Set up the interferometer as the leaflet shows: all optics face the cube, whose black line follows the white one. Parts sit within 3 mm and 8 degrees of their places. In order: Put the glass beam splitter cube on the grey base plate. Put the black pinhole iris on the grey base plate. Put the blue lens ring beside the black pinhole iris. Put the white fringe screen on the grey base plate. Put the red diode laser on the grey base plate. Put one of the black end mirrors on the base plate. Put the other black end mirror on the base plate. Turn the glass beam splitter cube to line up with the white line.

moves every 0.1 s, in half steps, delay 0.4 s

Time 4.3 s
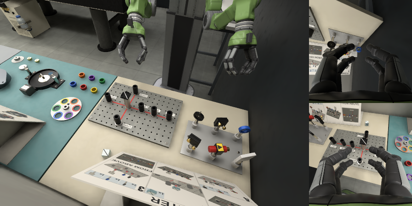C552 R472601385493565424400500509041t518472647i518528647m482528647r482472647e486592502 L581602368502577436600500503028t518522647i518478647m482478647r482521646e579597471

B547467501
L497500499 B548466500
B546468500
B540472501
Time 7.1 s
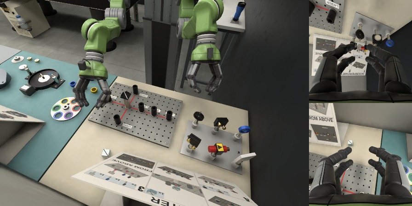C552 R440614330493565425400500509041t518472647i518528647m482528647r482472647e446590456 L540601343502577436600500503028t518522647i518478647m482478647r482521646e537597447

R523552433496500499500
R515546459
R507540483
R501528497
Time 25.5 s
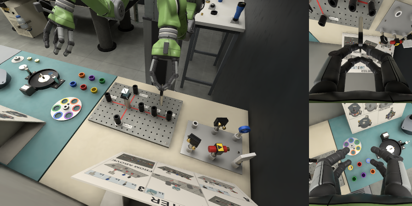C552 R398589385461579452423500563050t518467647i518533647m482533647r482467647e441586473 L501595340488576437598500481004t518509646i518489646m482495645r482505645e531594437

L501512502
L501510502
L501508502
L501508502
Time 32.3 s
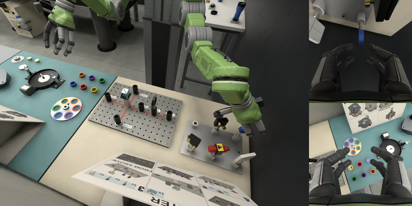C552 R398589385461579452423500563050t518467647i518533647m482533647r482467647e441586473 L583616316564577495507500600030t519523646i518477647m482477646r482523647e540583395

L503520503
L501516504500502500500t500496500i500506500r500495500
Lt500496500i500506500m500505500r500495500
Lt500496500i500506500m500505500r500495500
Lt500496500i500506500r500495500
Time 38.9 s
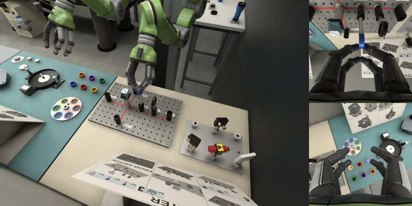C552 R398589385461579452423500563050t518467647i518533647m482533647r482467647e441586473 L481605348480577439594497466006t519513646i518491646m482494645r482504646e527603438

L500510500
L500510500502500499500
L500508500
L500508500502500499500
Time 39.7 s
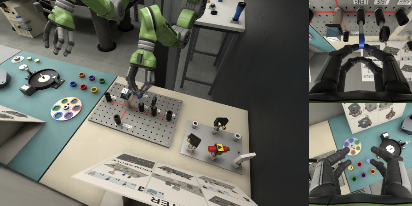C552 R398589384461579452423500563050t518467647i518533647m482533647r482467647e441586473 L480610347480578440594497466006t519513646i518491646m482494645r482504646e528604438

L501508502
L501508502
L501510504
L503508503
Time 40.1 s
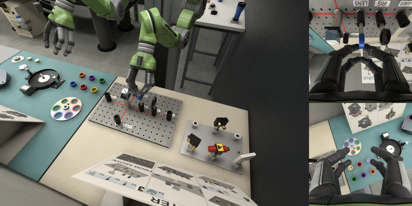C552 R398589385461579452423500563050t518467647i518533647m482533647r482467647e441586473 L480612347481578441594497466006t519513646i518491646m482494645r482504646e528605439

L503504501
hold
hold
Lt500488495i500516493m500515492r500484492
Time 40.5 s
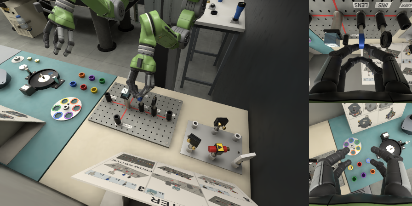C552 R398589385461579452423500563050t518467647i518533647m482533647r482467647e441586473 L480615347481578441594497466006t519513646i518491646m482494645r482504646e528606439

L501498502t500496499i500506498m500505498r500494498
Lt500501500i500499500m500499500r500501500
L501498502t500501500i500499500m500499500r500501500
Lt500502500i500498500m500499500r500502500
L501494502t500502500i500498500m500498500r500502500
L501478502t500506500i500494500m500493500r500507500
L504460499500498500500t500511500i500489500m500485500r500516500
L523454488498496501500t500515500i500484500m500481500r500521500
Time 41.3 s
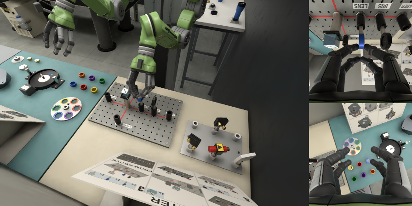C552 R398589385461579452423500563050t518467647i518533647m482533647r482467647e441586473 L480615347481578441594497466010t519515647i518489646m482492646r482506646e529606440

L544454474498492501500t500517500i500481500m500479500r500523500
L569460455498488501500t500517500i500481500m500480500r500521500
L590466442496484501500t500510500
L603474435494482502500t500504500
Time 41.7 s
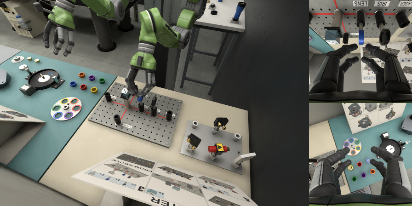C552 R398589385461579452423500563050t518467647i518533647m482533647r482467647e441586473 L481611347481578441594497466022t519521647i518484646m482486646r482513646e528604438

L604480435494482502500
L603486435494482502500
L604488435494482502500
L604494433496482499500e521486463
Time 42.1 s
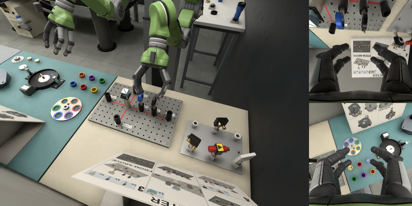C552 R398589385461579452423500563050t518467647i518533647m482533647r482467647e441586473 L495602338485577438596498474062t519541647i518463646m482463646r482538647e528601432

L604496433496480499500
L603500435494480500500
L603504435494482500500
L603508435494482500500
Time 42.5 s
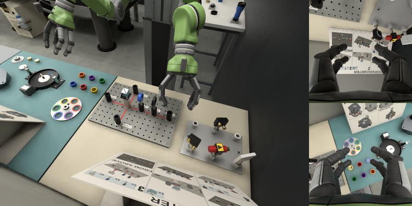C552 R398589385461579452423500563050t518467647i518533647m482533647r482467647e441586473 L518599323492574434599499487065t519541647i518460646m482460646r482540646e533600424

L603514435494482500500
L601522436494482500500
L593532439494482500500
L578544450494486500500
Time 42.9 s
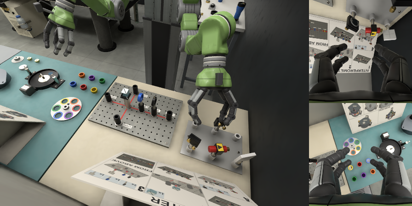C552 R398589385461579452423500563050t518467647i518533647m482533647r482467647e441586474 L541599308501572431600499500065t519541647i518460646m482460646r482540646e538597415

L557552463494490500500
L530550481496494499500
L508542497
L497524503
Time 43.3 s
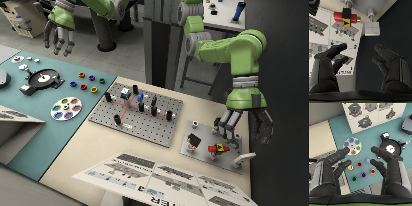C552 R398589384461579452423500563050t518467647i518533647m482533647r482467647e441586474 L563604293510570429599500513065t519541647i518460646m482460646r482540646e545594405

hold
hold
hold
hold
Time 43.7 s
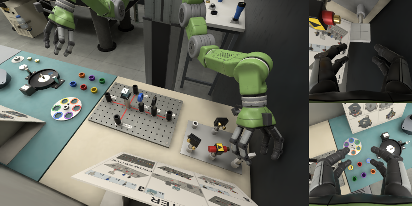C552 R398589384461579452423500563050t518467647i518533647m482533647r482467647e441586474 L572615288513569429598500518065t519541647i518460646m482460646r482540646e548596404

hold
L497498503
hold
hold
hold
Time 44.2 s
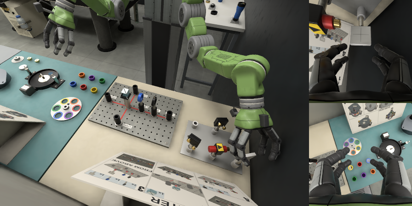C552 R398589384461579452423500563050t518467647i518533647m482533647r482467647e441586474 L572616288513568428598500518065t519541647i518460646m482460646r482540646e548597405

L499508503499498498500t500494500i500506500m500506500r500494500
L499518503t500489500i500511500m500511500r500489500
L499514503t500488500i500512500m500512500r500488500
Lt500488500i500512500m500512500r500488500
Lt500496499i500505499m500505499r500495499
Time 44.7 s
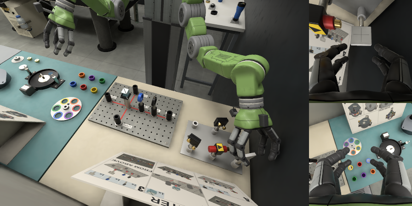C552 R398589384461579452423500563050t518467647i518533647m482533647r482467647e441586474 L571616288513568428598500518065t519541647i518460646m482460646r482540646e548597405

Lt500491497i500515496m500511497r500489497
Lt500485495i500524493m500517494r500483494
Lt500484495i500523493m500516495r500484494
Lt500480495i500527493m500514496r500486496
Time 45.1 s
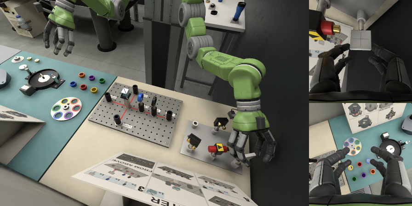C552 R398589384461579452423500563050t518467647i518533647m482533647r482467647e441586474 L571619288514568428598500519046t519531647i518468647m482472646r482529646e547598405

Li500527492m500507498
Lr500496500
L499494503m500501500r500499500
L499478503
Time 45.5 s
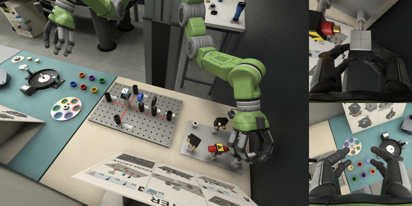C552 R398589384461579452423500563050t518467647i518533647m482533647r482467647e441586474 L571619288514568428598500519044t519530646i518470646m482487641r482513642e547598405

L499454503
L495430504
L488416508500502500500
L465406516500506500500
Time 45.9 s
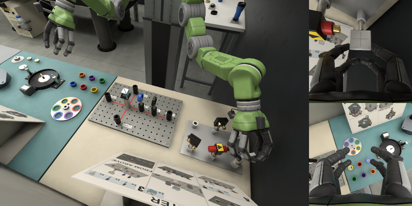C552 R398589384461579452423500563050t518467647i518533647m482533647r482467647e441586474 L571619288514568428598500519044t519529647i518469647m482493640r482507641e547598405

L441404525500508500500
L419414534500510500500
L402430540500512500500
L392446543500514500500
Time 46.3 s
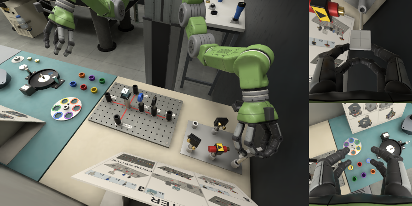C552 R398589384461579452423500563050t518467647i518533647m482533647r482467647e441586474 L570606288514568428598500518044t519529647i518469647m482493640r482507641e547594403

L388458545502516499500
L387468545503516501500
L385476546501516502500
Re499502498 L383482546500516500500e460496524
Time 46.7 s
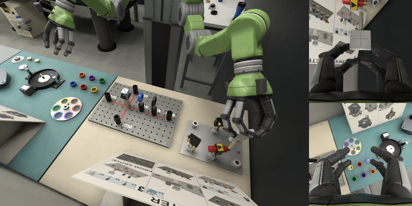C552 R398589384461579452423500563050t518467647i518533647m482533647r482467647e441586474 L554588294509567427599500511044t519529647i518469647m482493640r482507641e542590403

L381488547502518499500
L383494548503518501500
L383500548501516502500
L385504546500516500500
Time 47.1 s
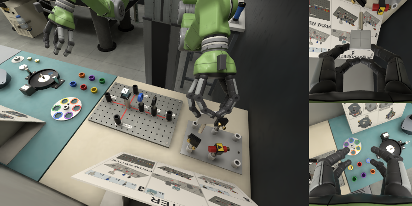C552 R398589384461579452423500563050t518467647i518533647m482533647r482467647e441586474 L529580304500568426600500500044t519529647i518469647m482493640r482507641e534590407

L385510546500516500500
L387516545500516500500
L389524546501516502500
L393534545501516502500
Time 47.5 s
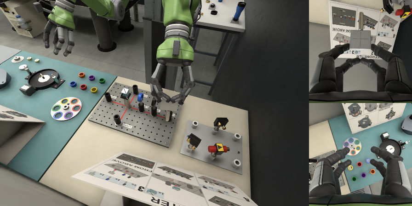C552 R398589385461579452423500563050t518467647i518533647m482533647r482467647e441586473 L503579313491568427599500488044t519529647i518469647m482493640r482507641e525590412

L396546542500516500500
L413560536500514500500
L436568528501510502500
L463564517501506502500
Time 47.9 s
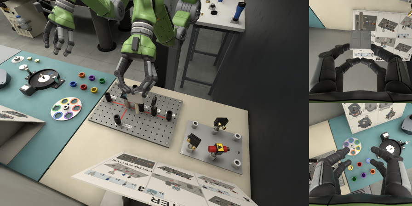C552 R398589384461579452423500563050t518467647i518533647m482533647r482467647e441586473 L478583323483568429597499477044t519529647i518469647m482493640r482507641e517592417

L488548508
L501526504
hold
hold
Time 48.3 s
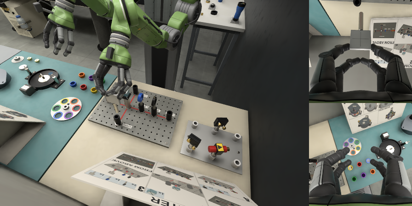C552 R398589385461579452423500563050t518467647i518533647m482533647r482467647e441586473 L458596330477568431595499468044t519529647i518469647m482493640r482507641e513597423

L501498502
hold
hold
L503498501
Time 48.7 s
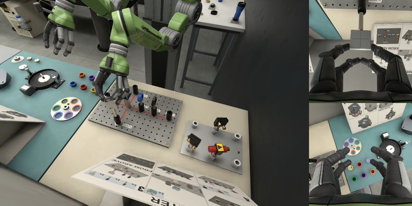C552 R398589385461579452423500563050t518467647i518533647m482533647r482467647e441586473 L456603331476568431594500466044t519529647i518469647m482493640r482507641e514600425

L504498501
hold
hold
hold
hold
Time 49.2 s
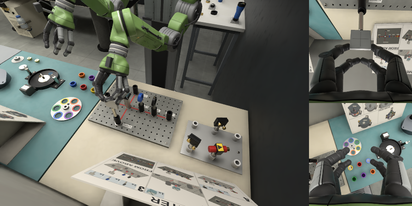C552 R398589385461579452423500563050t518467647i518533647m482533647r482467647e441586473 L456603331476568431594500466044t519529647i518469647m482493640r482507641e514600425

L503502503500498500500
L503504503
L503506503
L501508504
L501510502
L501510502
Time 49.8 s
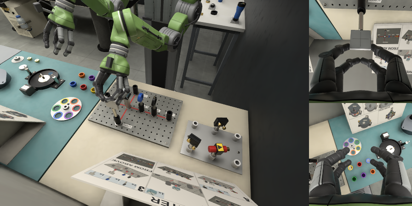C552 R398589385461579452423500563050t518467647i518533647m482533647r482467647e441586473 L457603331476568431594500467044t519529647i518469647m482493640r482507641e514600425

L503508501
L503508501
L501510502
L501510502502500499500
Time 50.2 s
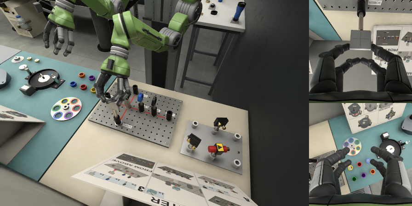C552 R398589385461579452423500563050t518467647i518533647m482533647r482467647e441586473 L457605331476568431594500467044t519529647i518469647m482493640r482507641e514601426

L500510500
L502508499
L503508501
L501508504
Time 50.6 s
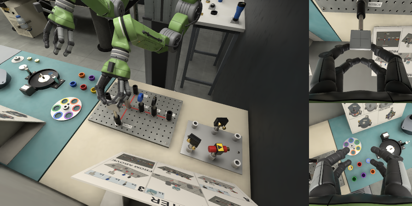C552 R398589385461579452423500563050t518467647i518533647m482533647r482467647e441586473 L457608331476568431594500467044t519529647i518469647m482493640r482507641e515602426

L501510502
L501510502
L501510502
L501510502
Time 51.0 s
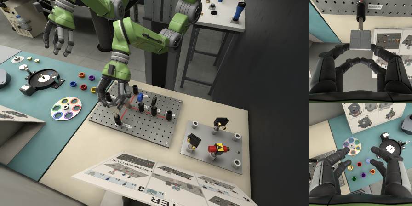C552 R398589385461579452423500563050t518467647i518533647m482533647r482467647e441586473 L457610331476569432594500467044t519529647i518469647m482493640r482507641e515603426

L503508501
L503506501
hold
L501500504
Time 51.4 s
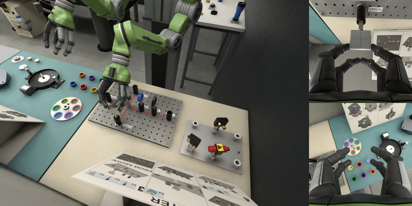C552 R398589385461579452423500563050t518467647i518533647m482533647r482467647e441586473 L457613331476569432594500467044t519529647i518469647m482493640r482507641e516604427

hold
hold
Lt500491498i500514497
L501498502t501500500i500501500m500501500r500499500
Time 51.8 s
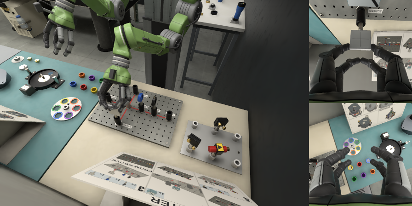C552 R398589385461579452423500563050t518467647i518533647m482533647r482467647e441586473 L457614331476569432594500467044t519529647i518469646m482493640r482507641e516604427

Lt500501500i500499500m500499500r500501500
Lt500501500i500498500m500498500r500502500
Lt500501500i500498500m500497500r500503500
L502494499t500502500i500498500m500496501r500504501
L503476501t500508500i500492500m500483504r500517504
L506458500500496500500t500511500i500489500m500474505r500526505
L525454492502484499500t500507499i500492500m500476504r500525504
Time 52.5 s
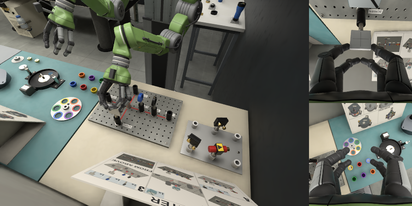C552 R398589385461579452423500563050t518467647i518533647m482533647r482467647e441586473 L457614331476569432594500467048t519532647i518467647m482492640r482508641e516604427

L547460482506472500500t500502499i500498499m500483502r500517502
L574468470508456499500i500502500
L595476463510442499500r500504501
L605486460513436500500
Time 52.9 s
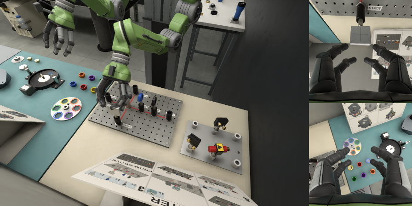C552 R398589385461579452423500563050t518467647i518533647m482533647r482467647e441586473 L457609331477569431595500468062t519539647i518461647m482478644r482522644e515603426

L608492457511434501500m500499500
L610496458508434499500
L611498460504434501500
L611500460503432501500
